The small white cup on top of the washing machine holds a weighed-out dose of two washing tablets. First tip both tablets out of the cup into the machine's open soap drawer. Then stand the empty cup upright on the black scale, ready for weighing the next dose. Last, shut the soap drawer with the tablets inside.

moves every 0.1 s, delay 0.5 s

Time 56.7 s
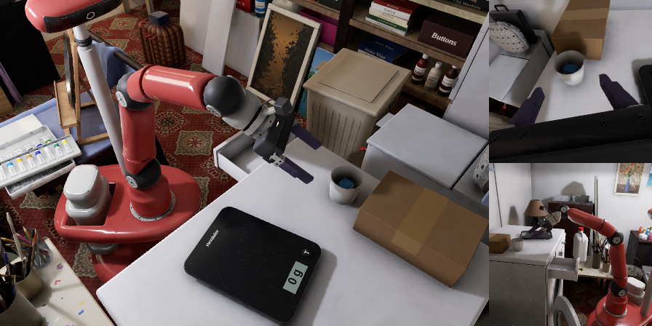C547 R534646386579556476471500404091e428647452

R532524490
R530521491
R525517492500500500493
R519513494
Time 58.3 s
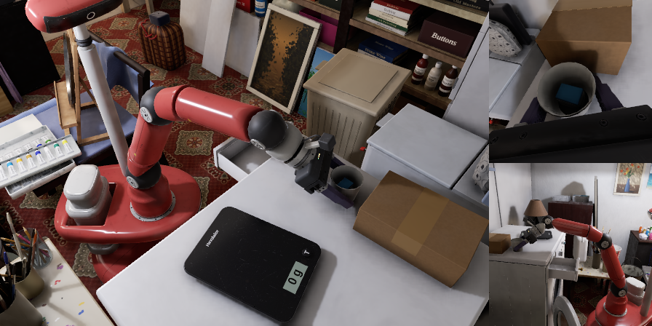C547 R556662379579556477471501404064e443653444

R490474511
R492483508
R496493503
hold
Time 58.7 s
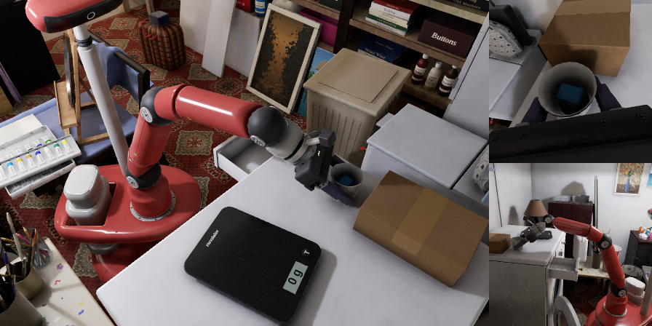C547 R555658380579556476471500404063e443653444

hold
R489500510493496502500
R477501520485491504500
R467500529478488505500
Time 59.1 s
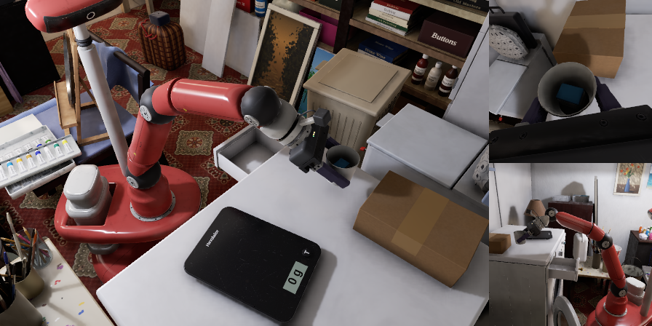C547 R552650383579557476471500404063e443653445

R464503533475486506500
R462504535474484507500
R461504534474484508500
R462504533474485508500
R464504532474485508500
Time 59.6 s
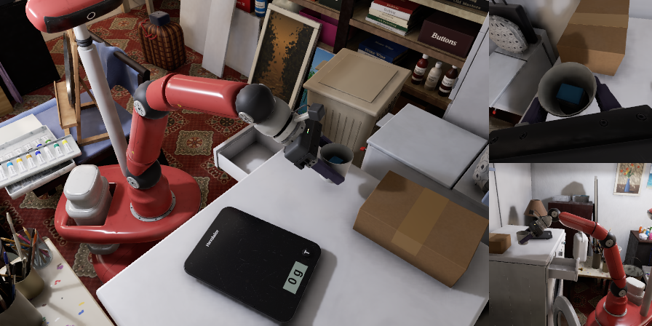C547 R548650387579556475477489403063e436650449

R468506529474485508500
R471508525474486508500
R477511520474486508500
R482512515475486508500
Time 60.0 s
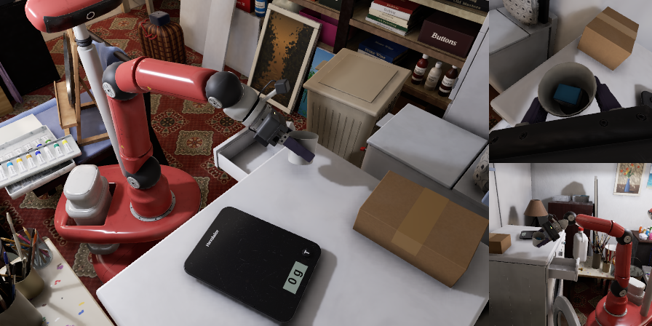C547 R532652401580553472501452412063e414645462

R488513510476486507500
R491513507476486506500
R494511505476487506500
R496507503477488506500
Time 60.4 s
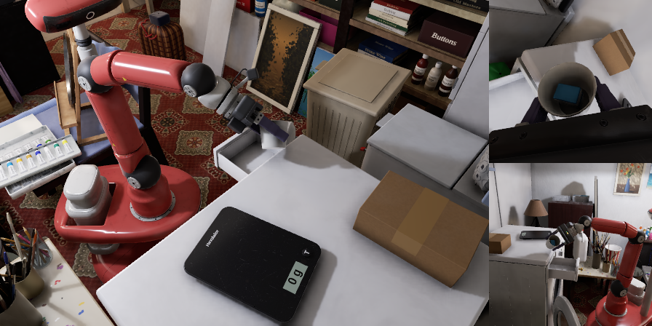C547 R518655413581550469524424440063e396647470

R498503502478489505500
R499501500478490505500
R500500499478490505500
R501499499479491504500
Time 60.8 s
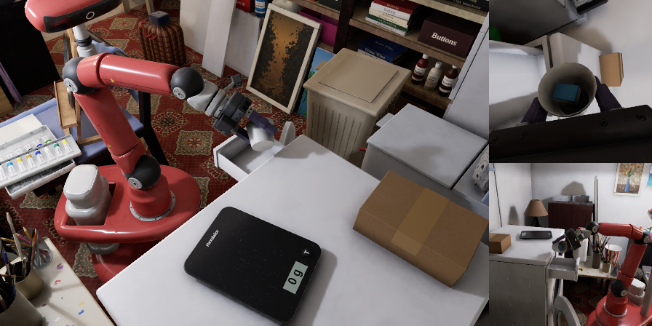C547 R512660419583546468541411479063e385649472

R500498499480492504500
R500499500481492504500
R500499499481492504500
R501499499481493504500
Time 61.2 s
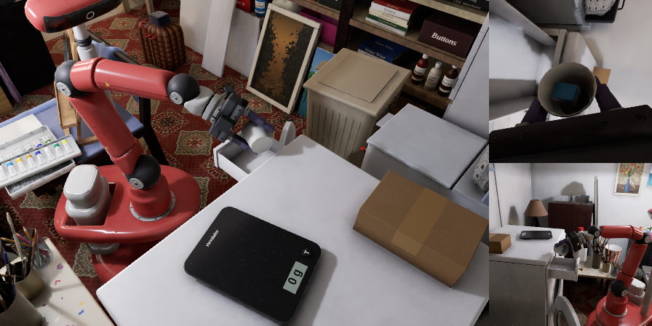C547 R511662420585542467549414517063e381650470

R501499499482494504500
R501499500483494503500
R500500500484494503500
R500500499486495503500
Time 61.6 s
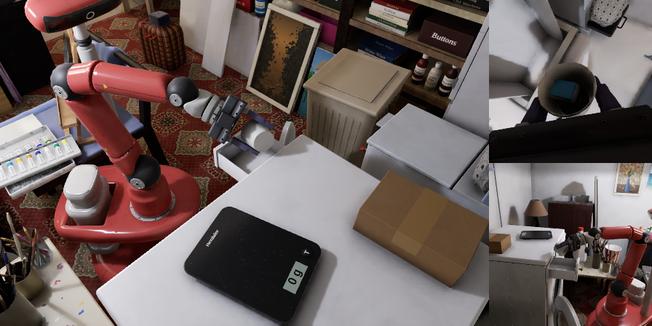C547 R511662420587537466549427548063e378651468

R500500499491498502500
hold
R500499500500500500500
hold
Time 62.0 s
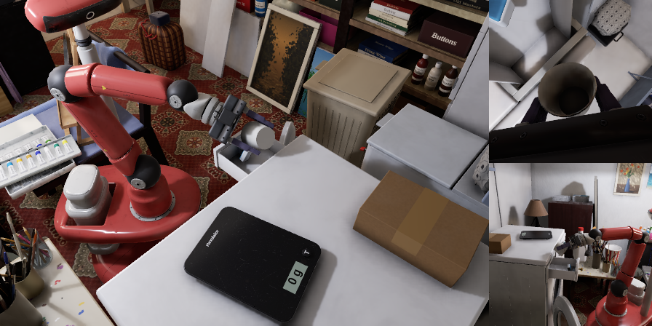C547 R511661420588532465547446570063e377652466

hold
hold
hold
R501501499
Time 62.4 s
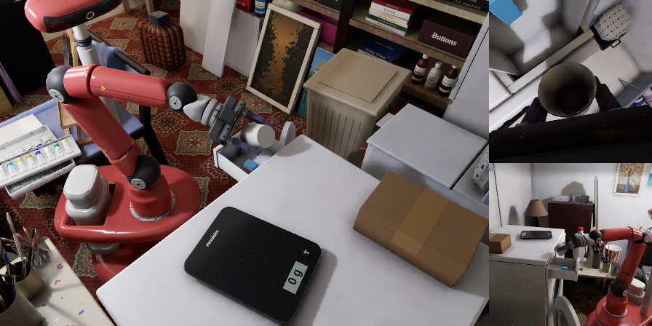C547 R511661420589529465545458579063e376652466

hold
R501501498
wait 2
R500500500
R500498499505501499500
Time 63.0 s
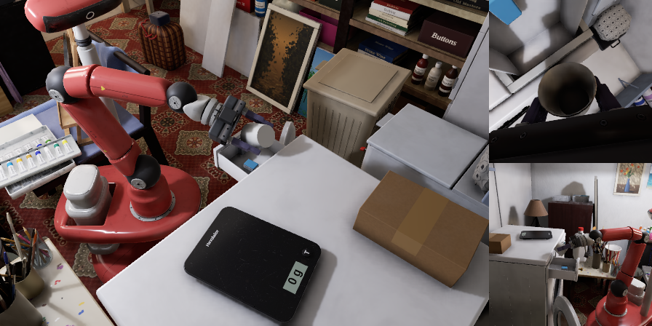C547 R511661420589529465545458579063e376652466

R500494496513504498500
R499490494522507496500
R499487493528510495500
R499486491530512494500
